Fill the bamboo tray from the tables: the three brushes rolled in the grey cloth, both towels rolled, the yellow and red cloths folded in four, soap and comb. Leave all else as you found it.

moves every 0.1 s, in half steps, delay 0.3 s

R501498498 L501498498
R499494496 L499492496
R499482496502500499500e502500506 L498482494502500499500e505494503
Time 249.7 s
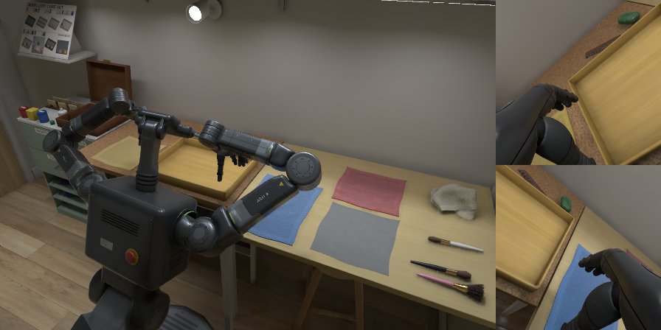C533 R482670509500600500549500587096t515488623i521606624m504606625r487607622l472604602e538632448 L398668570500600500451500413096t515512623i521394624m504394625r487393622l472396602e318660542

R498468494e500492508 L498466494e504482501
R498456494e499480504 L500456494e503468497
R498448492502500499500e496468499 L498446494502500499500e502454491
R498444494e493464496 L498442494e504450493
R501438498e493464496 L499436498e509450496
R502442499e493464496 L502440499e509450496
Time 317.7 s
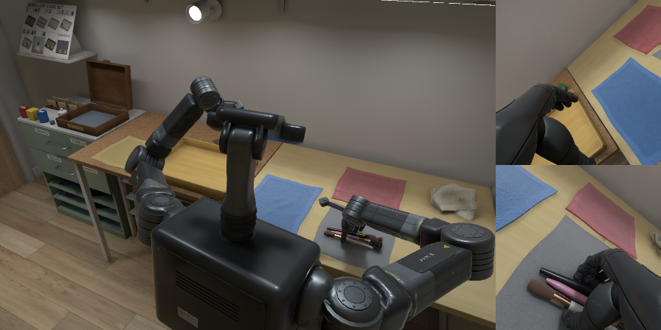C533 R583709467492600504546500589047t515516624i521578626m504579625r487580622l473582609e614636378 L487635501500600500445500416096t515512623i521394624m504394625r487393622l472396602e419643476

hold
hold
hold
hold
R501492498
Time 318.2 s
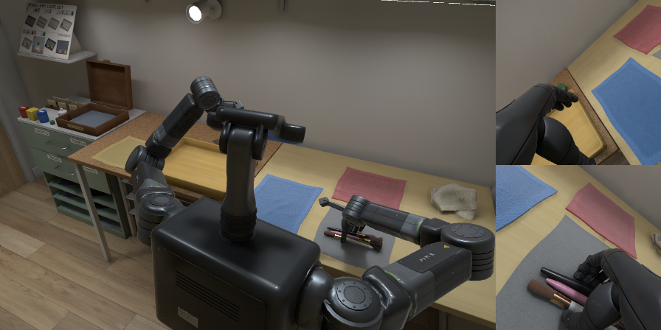C533 R583709467492600504546500589049t515515624i521579626m504579625r487580622l472582609e614636378 L487635501500600500445500416096t515512623i521394624m504394625r487393622l472396602e419643476

R501486498
R501482498
R499482496e501486502
R499476498e500480500
R499468498
R499462498
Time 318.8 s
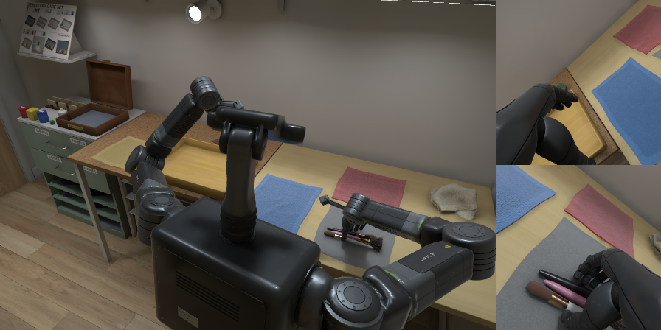C533 R583707467492600504546500589049t515515624i521579626m504579625r487580622l472582609e614635377 L487635501500600500445500416096t515512623i521394624m504394625r487393622l472396602e419643476

R501464496
R501476498
hold
hold
R510496481500496500500t500503500i500497500m500497500r500497500l500497500 L526522481t500498501i500502501m500503500r500503500l500502501e496496499
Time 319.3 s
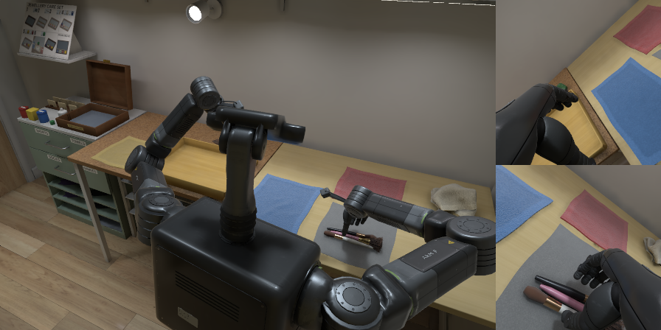C533 R583700467492600504546500589049t515515624i521579626m504579625r487580622l472582609e614631376 L487635501500600500445500416096t515512623i521394624m504394625r487393622l472396602e419643476

R519494462500494500500t500505500i500495500m500495500r500495500l500495500 L553546466499502498500t500492501i500508501m500508500r500508500l500506503e491490498
R528494449500494500500i500495500r500495500l500495500 L570562453t500489501i500511501m500512500r500512500l500508504e494488500
R528494449500492500500t500504500i500496500m500496500r500496500l500496500 L570562453499502498500t500488500i500513500m500512500r500512500e512500505
R527494452499492498500t500503500m500499500 L569564455499502498500t500488500i500511500m500512500r500512500l500504502e527516509
R525496452499492498500t500501500m500499500 L568566458t500487500i500512500m500512500r500512500l501507503e540530512
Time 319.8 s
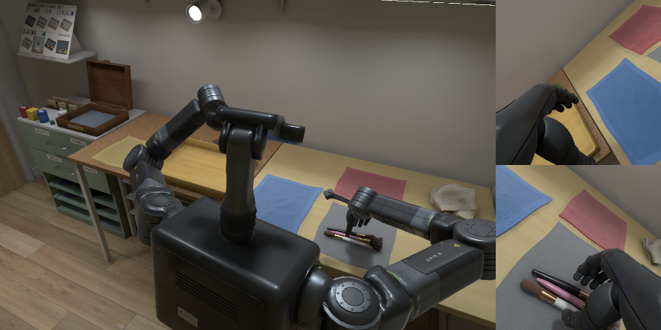C533 R585699462492600503544500590043t515518624i521576626m504575625r487576622l472578609e616630373 L494642497501600500444500417093t515507624i521400626m504399625r488399622l472399604e418642476

R525496452499492498500t500502500i500498500m500499500 L570562457499502496500t500486500i500512500m500512500r500512500l501512503
R527496452500494500500t500501500i500499500 L567562456t500487500i500512500m500512500r500512500l501516502
R527494452500494500500 L567562456498504499500t500489500i500511500m500512500r500511500l500513501
R527494452500492500500 L567564456498504499500t500491499i500505499m500503499r500506500l499507500
R525494452500492500500 L568564458t500502500i500501500m500501500r500501500l499500500
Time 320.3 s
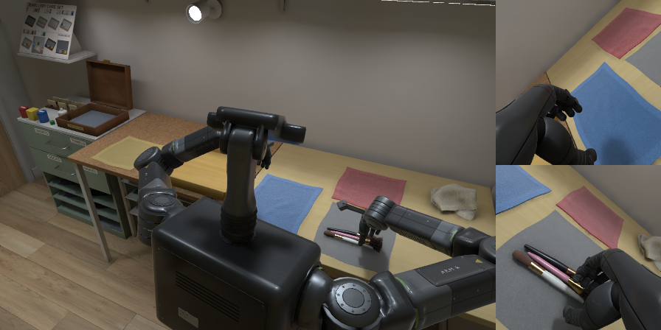C533 R592698449493600503537500593036t516521624i521572626m504572625r487573622l472575609e621629357 L512659485502600499443500418050t515486624i521421625m504420625r488419622l473416610e428647479

R525496452500492500500e506492445 L568564458499502498500t500499500i500501500m500502500r500502500l500503500
R525496452499492498500 L568562458499502498500t501490498i500507499m500505499
R523496455 L566562458t500499500i500502500m500501500l500501500
R514498467500496500500 L560554460499502498500t500494499i500504500m500502500l500501500
R504504483 L554546459t499504501i500497501m500500501
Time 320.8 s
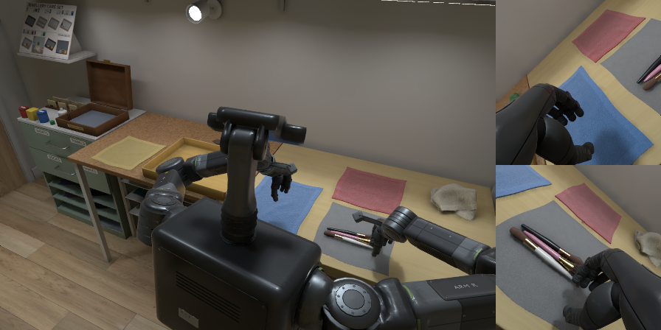C533 R598698439493600503532500595035t516521624i521572626m504572625r487573622l472575609e623629345 L528674475503600497441500419040t515481624i521426625m504426625r488426622l472423610e440655479

R497508495 L550542462e549522489
R495508497 L548542463499500498500e548520487
R495506497 L548540463
R494508493 L548540463499502498500t500501500
R494508493 L550540462
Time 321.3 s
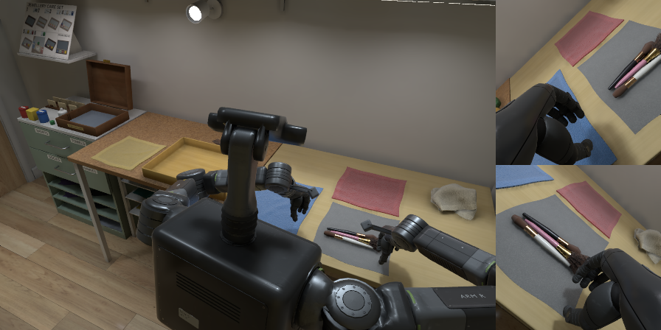C533 R600699433493600503530500596035t516521624i521572626m504572625r487573622l472575609e623629337 L543688464504600497440500420035t515478624i521428626m504428625r488427622l472425610e457664476

R495508495 L548540463499502498500
R495508495 L548540463
R495508495 L545538466
L529524476499500498500
hold
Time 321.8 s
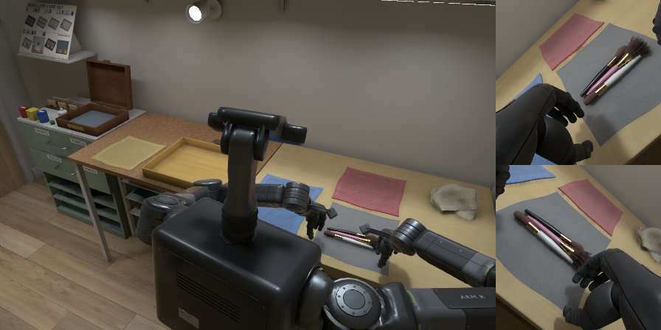C533 R599701432493600503530500596035t516521624i521572626m504572625r487573622l472575609e623630337 L556699455505600496439500420036t515478624i521428626m504428625r488427622l472425610e469670471

hold
hold
L498498501
hold
R498498501
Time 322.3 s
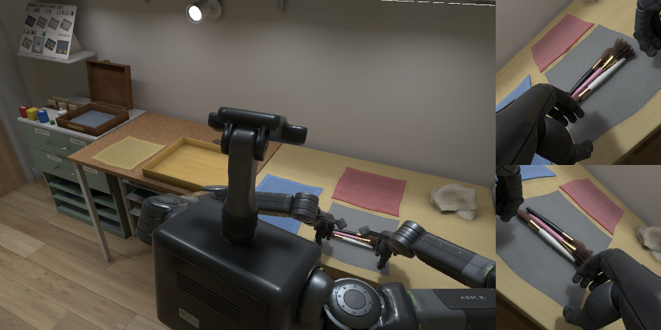C533 R599702432493600503530500595035t516521624i521572626m504572625r487573622l472575609e623631337 L560702452505600496439500420036t515478624i521428626m504428625r488427622l472425610e472672468

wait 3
R496510499 L496510499
R493522498499500498500 L496524499e494506500
R493532498 L493532498
R495528497 L493530498
R495522497 L495522497
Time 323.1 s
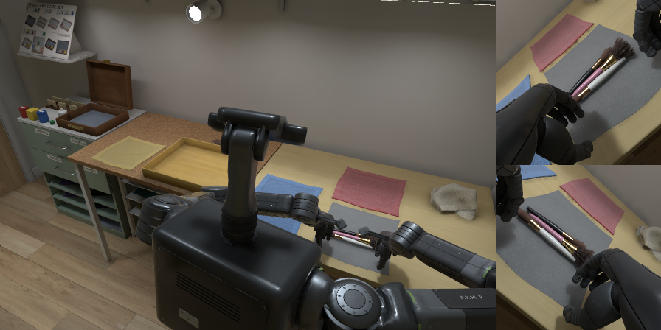C533 R599704432493600502530500596035t516521624i521572626m504572625r487573622l472575609e623632337 L560704452506600496439500420036t515478624i521428626m504428625r488427622l472425610e472673468

R498512499 L498514499
R498508499 L498508501
R500506500 L498508501
R498502499498500501500
Rm500501500
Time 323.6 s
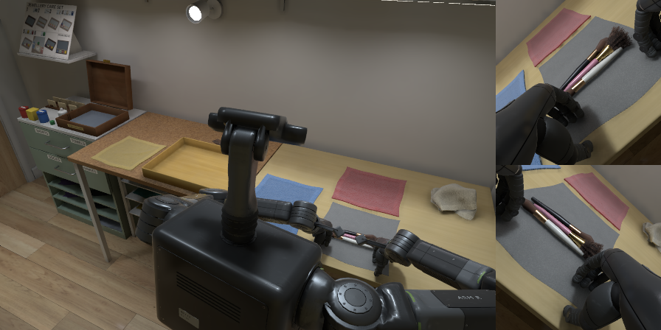C533 R598710431494600502530500596035t516521624i521572626m504572625r487573622l472575609e623634338 L559710452505600496439500420036t515478624i521428626m504428625r488427622l472425610e470675468

R498500499 L498502499500500500500
Rm500501501 Lm500499501
hold
Rt499505500i500494500m500496501r500494500l500495500 Lt500496501i500506500m500504501r500505500l500504500
Lt500496500
Rt500505500i500494500m500495500r500494500l500495500 Lt500496500i500506500m500505500r500505500l500504500
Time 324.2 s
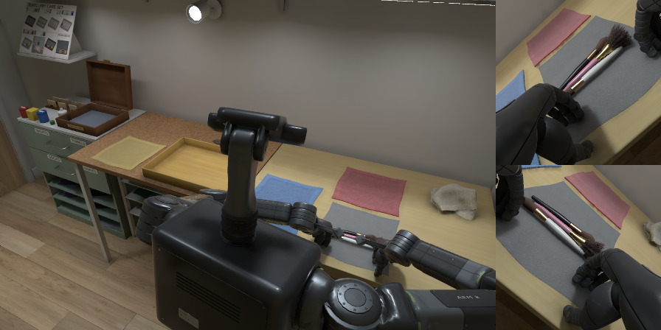C533 R598710431494600502530500596035t516521624i521572626m504572625r487573622l472575609e623634339 L559710452506600496439501420035t515478624i521428626m504429625r488427622l472425610e470676467

Rt500505500i500494500m500495500r500494500l500495500 Lt500495500i500506500m500505500r500505500l500505500
Rt500504500i500494500m500495500r500494500l500495500 Li500506500m500505500r500505500l500505500
Rt500504500i500494500m500496500r500494500l500495500 Lt500496500i500506500m500504500r500505500l500505500
Rt500504500i500494500m500496501r500494500l500495500 Lt500495500i500506500m500504501r500505500l500506500
Rt500504500i500494500m500496501r500494500l500495500 Lt500495500i500506500m500504501r500505500l500506500
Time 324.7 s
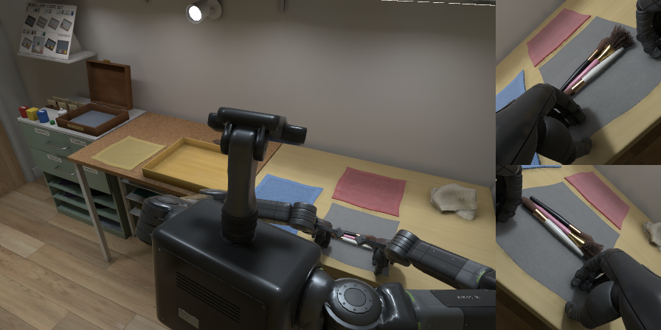C533 R598710431494600502529500596020t515529624i521563626m504565625r487564622l472567609e623634339 L559710452506600496439501420022t515472625i521437626m504435625r488435622l472431610e470676467

Rt500505500i500494500m500496501r500494500l500495500 Lt500495500i500506500m500504501r500505500l500506500
Rt500505500i500493500m500495500r500494499l500495500 Lt500495500i500507500m500505500r500505500l501506500
R499502498t500505500i500493499m500495500r500494499l500495500 Lt500495500i500507500m499505500r500505500l501506500
Rt500505500i500493498m500495500r500494500l500495500 Lt500495500i500507499m499505500r500505500l500506500
Rt500505500m499495500r500495500l501494500 Lt500494500i500507498m500505500r500505500l500506500
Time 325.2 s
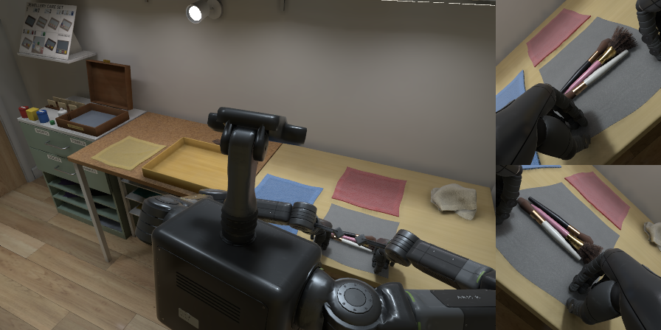C533 R598710431494600502529500596007t515535625i521554626m504560625r487555622l472560609e623634339 L559710452506600496439501420008t515466625i521445626m505441625r488442622l472440610e470676467

Rt500506500i500497499m499495500r500495500l501494500 L496502499t500494500m500505500r500505500l500506500
Rt500507500m500495500l500494500 Lt499493499i500502499m500505500r500505500l500505499
Rt500508499m500495500l500496500 Lt499492499m500505500r500505500
Rt500508499i499498500m500499500 Lt500492499m500505500
Rt500509497i499497499m500498499 Lm500501500
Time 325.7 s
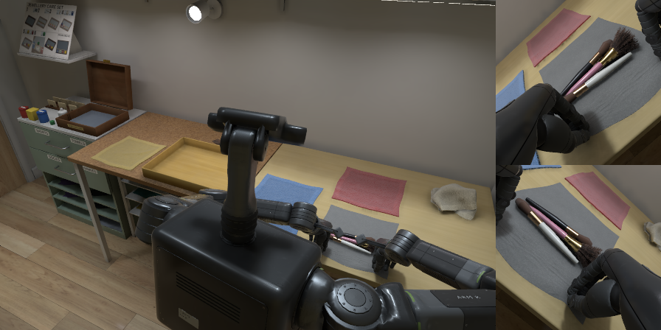C533 R598710432493600502529500596000t515539626i522549625m504554626r487547622l472551609e623634339 L559710452506600496439500421000t515462626i521451625m504448625r488450622l472449610e470676467

Rt501513495i499493497m500497498 Lt500490497i499504499m500502499
Rt501516495i499491497m500495499 Lt501484495i499506498m500505498
Lt501483494i499507497
hold
Rm501497499
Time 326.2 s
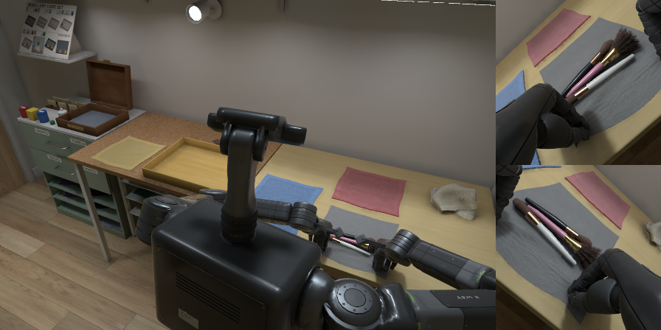C533 R598710431493600501529501596000t515542625i521550625m504550625r487547621l472549609e623634339 L559710452506600496439500420000t515460626i521451625m504450626r488453622l472451609e470676467

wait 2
Lt501487496
R500498500 L496500499
R500492500 L496494501
R501486502 L498488501
R499482502 L499482502
R499480502 L498480501
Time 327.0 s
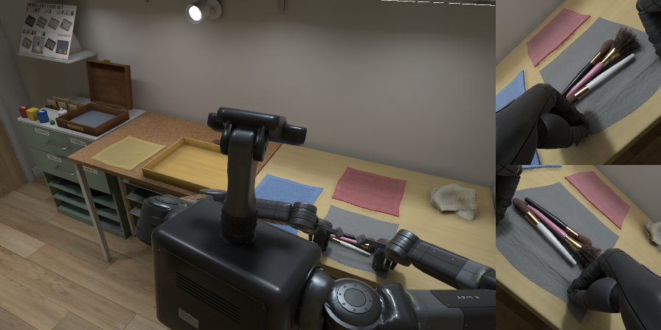C533 R598710431493600501530501596000t515543625i522551626m504548625r487547621l472549609e623634339 L559710452506600496439500420000t515457625i522449626m503452625r488454622l472451609e470676467

R498482501 L498482501
R499482502 L501482502
R499482502t500500499i499499500m500502500r500504500l500504500 L501482502
R499484502 L499486502
L498492499t500499499i499503499m501497500r500498500
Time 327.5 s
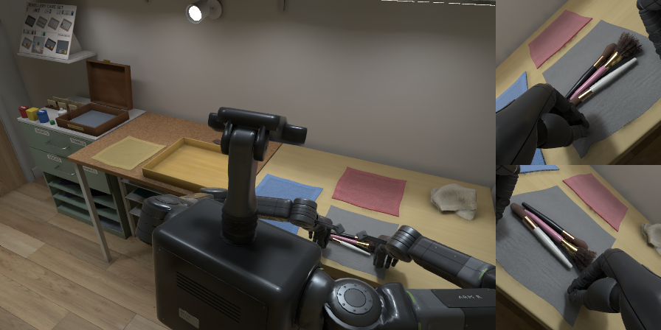C533 R599706432493600501530501596000t515543625i522551626m504548625r487547621l472549609e623633338 L559707452506600496439500420000t515456625i522449626m503453625r488454622l472451609e471674468

Rt500503499 Lt500500499i499501499m501496500r500496500l500496500
Rt501504499i500497499
Lt500497499m500499500r500497500
Rm500499500 Lt501494498i500504499
hold
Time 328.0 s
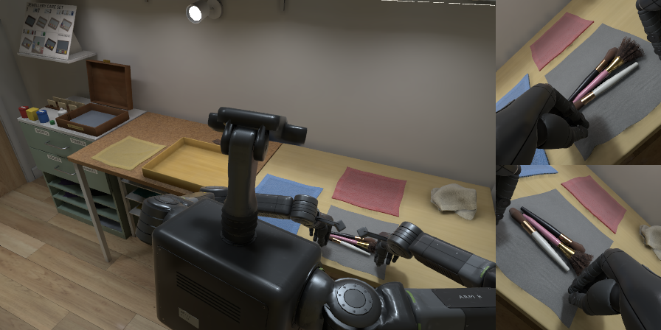C533 R599704432493600501530501596000t514541625i521552626m504550625r487550621l472553609e623632338 L560704452506600496439500420000t515458625i521448626m504451625r488452622l472450609e472673468

L496498501
Lt500496499i499504499
Ri500498499
L496498499
Lt501497499i500503499
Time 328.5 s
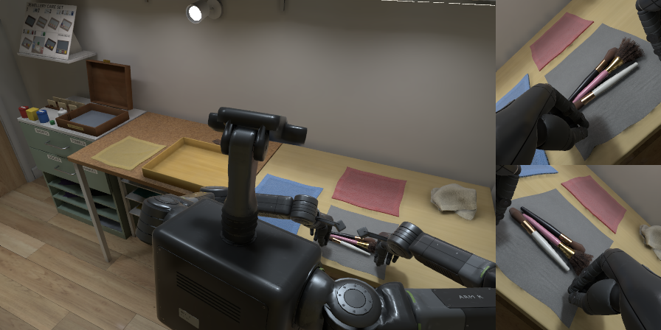C533 R599704432493600501530501596000t515542625i521551626m504550625r487550621l472553609e623632338 L560704453506600496439500420000t515457624i522448626m504450625r488449622l472447609e471673468

hold
Ri499497499 Li500502499
Rt500504498
hold
Lt500496499i500499500
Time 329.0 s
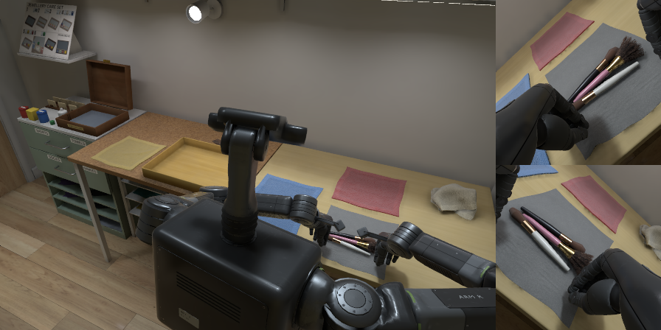C533 R599704432493600501530501596000t515542625i521552626m504550625r487550621l472553609e623632338 L559704453506600496439500420000t515459625i521450626m504450625r488449622l472447609e471673468

Rt501505499
Lt500497498
hold
hold
Rt501504499 Lt501495498i500499500
Lt501493498i501500500
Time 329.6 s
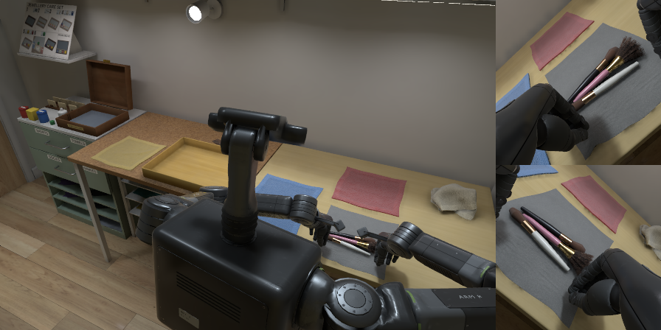C533 R599704432493600501530501596000t515542625i521552626m504550625r487550621l472553609e623632338 L559704453506600496439500420000t514460625i521451625m504450625r488449622l472447609e471673468

Rt500503498i500498499
hold
Lt501495499i500499500
Rt501505498i500497499m500499499
Lt501496499
Li500498500
Lt500497499
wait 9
Rt500505499
hold
hold
hold
hold
hold
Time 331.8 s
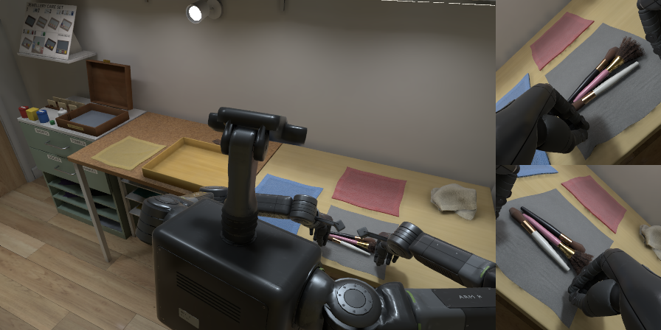C533 R599704432493600501530501596000t514542624i521552626m504550625r487550621l472553609e623632338 L559704453506600496439500420000t514460625i522451625m504450625r488449622l472447609e471673468

hold
hold
hold
hold
hold
hold
hold
hold
hold
hold
hold
hold
hold
hold
hold
hold
hold
Rt500504498
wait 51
Rt501505499
hold
hold
hold
hold
hold
hold
hold
hold
hold
Rt500504498
hold
hold
hold
hold
hold
hold
hold
hold
hold
hold
hold
hold
hold
hold
hold
hold
hold
hold
hold
hold
hold
hold
hold
hold
hold
hold
hold
hold
hold
hold
hold
hold
hold
hold
hold
hold
hold
hold
hold
hold
hold
hold
hold
hold
Rt501505499
hold
hold
hold
hold
hold
hold
hold
hold
hold
Rt500504498
hold
hold
hold
hold
hold
hold
hold
hold
hold
hold
hold
hold
hold
hold
hold
hold
hold
hold
hold
hold
hold
hold
hold
hold
hold
hold
hold
hold
hold
hold
hold
hold
hold
hold
hold
hold
hold
hold
hold
hold
Rt501505499
hold
hold
hold
hold
hold
hold
hold
hold
hold
hold
hold
hold
Rt500504498
hold
hold
Rt500504499
hold
hold
hold
hold
hold
hold
hold
hold
hold
hold
hold
hold
hold
hold
hold
hold
hold
R498498499501500498500e499494504 L498498499502502499500
R498500499501498498500t500500499i500502500m500504500r500504501l499504500 L500500500502504501500t500501499i501491502m500496501r500496500l500497501
R496502499501498498500t500489500i501512501m500510500r500509500l498512501 L500502500502504501500t500511500i502484502m500490500r500491500l499489501
R498502501501498496500t500480500i500520500m500520501r500521501l500519500 L500502500502504501500t500520500i501477501m500480501r500481500l500480501
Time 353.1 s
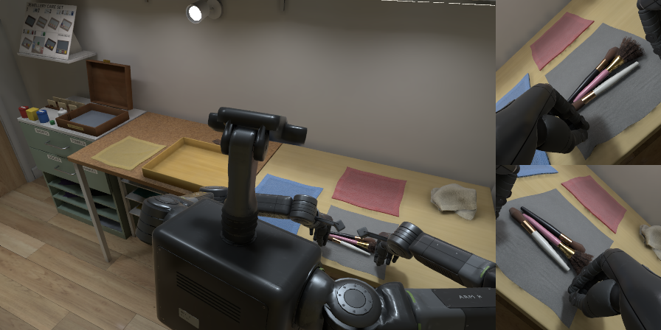C533 R599705432493600501530501596000t514542624i521552626m504550625r487550621l472553609e623632338 L559704453506600496439500420000t514460625i522451625m504450625r488449622l472447609e471673468

R498502501501498496500t500479500i500519500m500516500r500516500 L498502501502504501500t501519500i500480499m500485500r500485500
R496500501t500486500m500514500l501509499 L498502501502504501500m500486500
R496502499501498498500r500506499l501506499 L498502501502504501500i499495499r500493500l501495499
R496502499501498496500t501499501i499501500 L498502501504504501500t500501500
R498502499 L498502501
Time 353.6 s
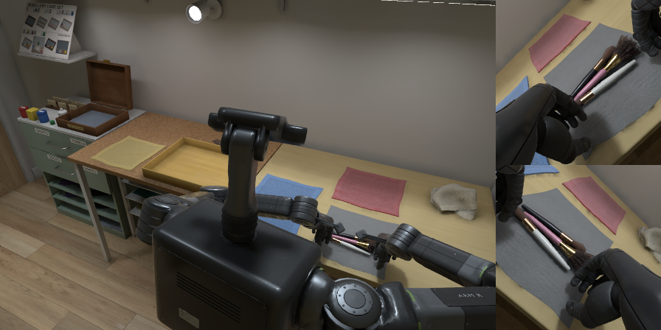C533 R599705432496600502528499596026t514526624i522569626m504566625r487568622l472570610e623632339 L560705453504600498437501422028t514476625i523431627m504434626r488433622l472430610e471673468

R498502499499496496500 L498502501502504501500
R498502499 L500502500502504501500t501499500i499501500
R498502499501498498500 L500502500502504501500
R496502501501498498500 L500502500502504499500
R496502501501498496500 L498502501502504499500
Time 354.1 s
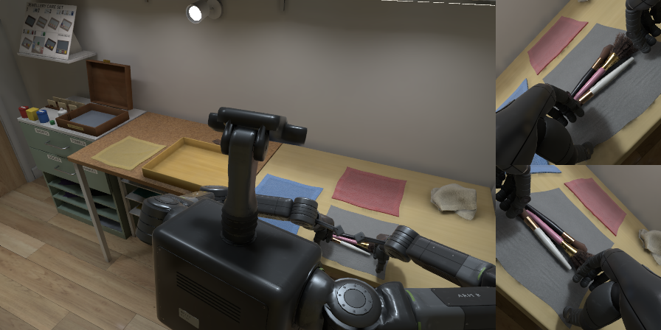C533 R599706432499600502526498596037t515521625i521573626m504573625r487573621l473576609e623632339 L560706453503600500434502425039t514480624i522426626m504427625r488426622l473425609e471673469

R496500501501498496500 L498502501504504501500
R498502499501498496500 L498502501504504501500
hold
hold
hold
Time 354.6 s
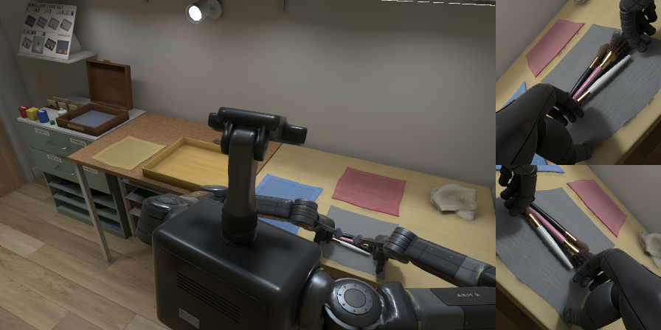C533 R599708432501600503524497597037t515521625i521573626m504573625r487573621l473576609e623633340 L560707453502600502432503427037t515479624i521427626m504427625r488426622l473425609e471673469

R498500499 L498500499
R498502501 L498504499e501496502
R498504501 L498506499
R498506501 L498504501
R496506499 L498504501
R498506499 L498506501
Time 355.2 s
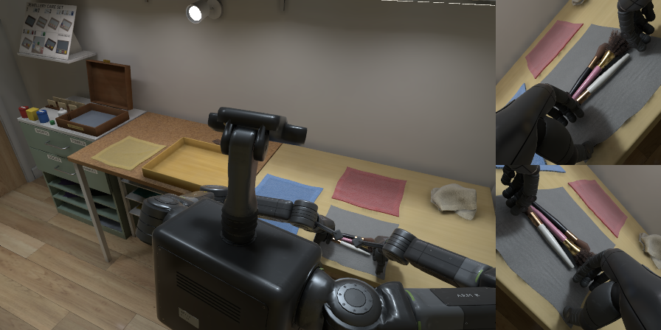C533 R599708432502600503524496597037t515521625i521573626m504573625r487573621l473576609e623633340 L560708453502600503431504428037t515479624i521427626m504427625r488426622l473425609e471672469

R498504499 L498506499
R498504499 L498506499
R498506501t500500499
hold
hold
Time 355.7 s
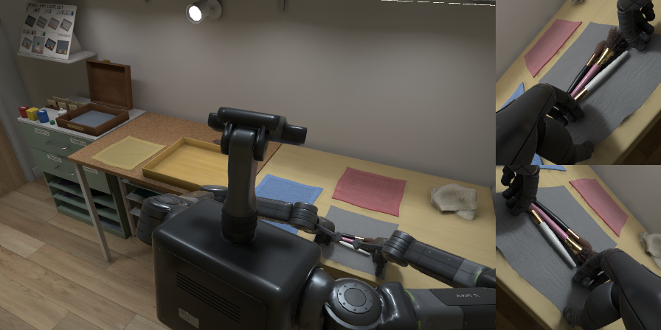C533 R599710432502600503524496597037t515521625i521573626m504573625r487573621l473576609e623634340 L560710453502600503431504428037t515479624i521427626m504427625r488426622l473425609e471673469

R499504498
L498502501500500500500
Rt501501501
Lt500501501
Rt501504501i500494500m500495501r500495500l500494500 Lt500496501i500506500m500505500r500506500l500506500
Rt501510500m500490500r500489500 Lt500490500m500511500r500511500l500510500
Rt501511500i500493500m500490500r500490500 Lt500493500i500506500r500505500l500505500
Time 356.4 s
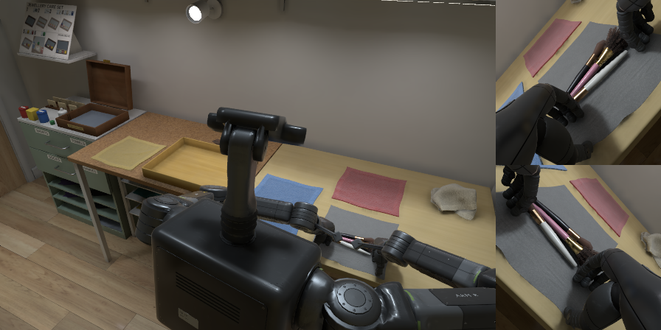C533 R599710432502600503524497597038t514520624i521573626m504573625r487573621l473576609e623634340 L560710453502600503431503428037t515479624i521427626m504427625r488426622l473425609e471673469

Rt500506500i500493500m500494500r500495500l500495500 L498504501t501494500i500506500m500505500r500506500l500505500
Rt500505500r500498500l500495500 Li500503500l500503500
Rt500503499i500497499m500499500r500495500l500492500 Lt501495499i500503499m500501500r500507500l500507500
Rt501509498i500496498m500497499r500494500l500492500 Lt501490497i500504498m500503499r500506500l500506500
Rt501511497i500495498m500496499r500494500l500493500 Lt501489497i500505498m500504499
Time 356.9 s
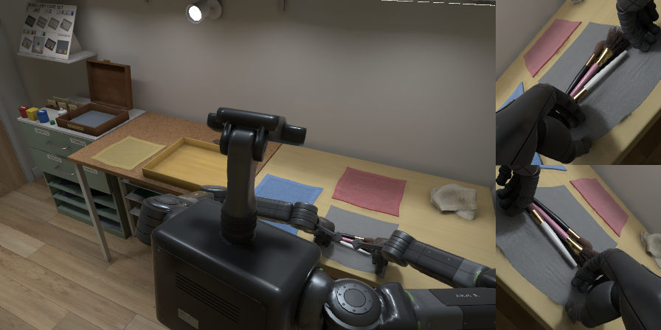C533 R599710432502600503524497597020t515528625i521563626m504563626r487563621l472567609e623634340 L560710453502600503431503428021t514473625i521436626m504437625r488436622l472434609e471673469

Li500504499l500502500
Lt500505501i500496501m500499500r500497500l500498500
R498500499t500501500 Lt500503501i500498501m500500501r500501500l500501500
Rt500499501i500500501r500499500 Lt500498500i500501500m500501500
Rt500497501i500501501l500499500
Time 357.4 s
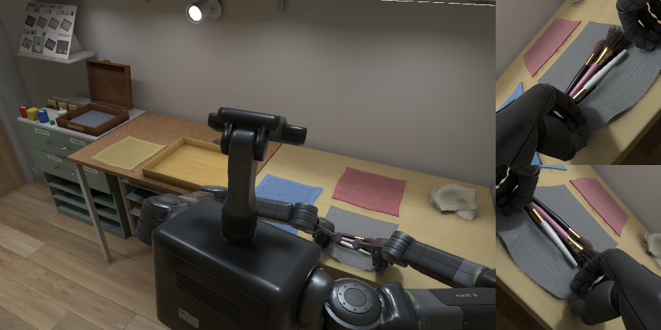C533 R599711432502600503524496597005t516538622i521558624m504559625r487557622l472558609e623635340 L560711453502600503431503428007t516462622i521441624m504440624r488442622l472440609e471673469

Rt500496501r500499500 Lt500495499m500502499
Rr500498500l500498500 Lt500499500r500501500l500501500
Rt499496501 Lt500502501i500499501
Ri500501501 Lt500504502m500500501l500501500
Rt499496502 Lr500501500
Lm500500501r500502500l500502500
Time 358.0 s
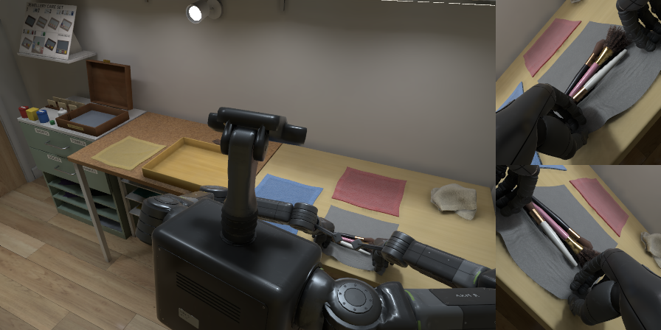C533 R599711432502600503524496597006t516537622i521558625m504559625r487555622l472557609e623635340 L560711453502600503431504428004t516461622i521441624m504441624r488443622l472441609e471673469

Lm500501500
Rt500497501m500499501r500499500l500499500
Lr500501500
Lt500503501l500501500
Rt500498501i500499500m500499500l500499500
Rr500499500
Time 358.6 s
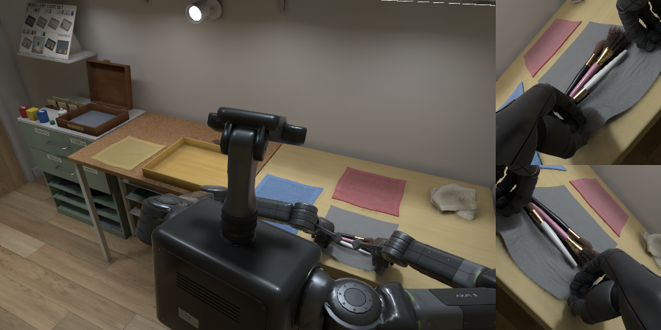C533 R599710432502600503524496597007t515536623i521559625m504558625r487553622l472555609e623634340 L560710453502600503431504428006t516462623i521440625m504442625r488446622l472443609e471673469

R498498499498500501500 L498498501498500501500
R498494501497500503500m500499500l500499500 L498494501497500503500
R500492500495500503500i500499500r500499500 L498490501495500503500
R501488502495500503500i500501500m500502500r500504500l500502500 L500486500494500502500t499505500i500498500m500495500r500491500l500494500
R498486501494500502500t500496500i500505500m500505500r500509500l500510500 L501486502494500502500
R499486502492500502500 L499486502493500504500t500503500r500494499l500494500
R501490504491500504500r500507500l501507500 L499490504491500504500r500497500l501495500
